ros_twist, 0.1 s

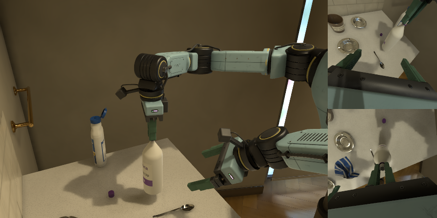R 495 -323 1168, 1 -1 -100, -26 -97 0, 14. L 434 -149 1144, 45 -66 -60, -75 -64 15, 110. Camera 760 305 1588, -39 -81 -44, -90 44 0

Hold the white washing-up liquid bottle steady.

right_twist: {linear: {x: -0.033, y: 0.090, z: -0.001}, angular: {x: 0.00, y: 0.00, z: 0.00}}
right_gripper: {position: 0.000}
left_twist: {linear: {x: -0.004, y: -0.056, z: -0.065}, angular: {x: -0.24, y: -0.35, z: -0.35}}
left_gripper: {position: 0.110}
